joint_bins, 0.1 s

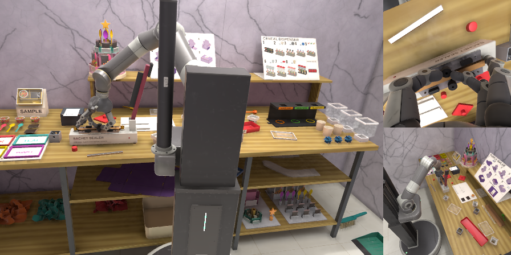R joints -26 44 35 97 -43 47 -14, 427 496 93, 4 15 -99, 24 96 15, 16, tips 0 -22 158, 30 98 175, 0 17 161, -30 97 175. Torso joints 734. Base. Camera -1008 149 739, 91 -8 -40, -6 -100 7

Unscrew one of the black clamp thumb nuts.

127 127 128 129 127 127 128 2 128 128 128 128 128 128 128 128 128 128 128 128 128 128 128 128
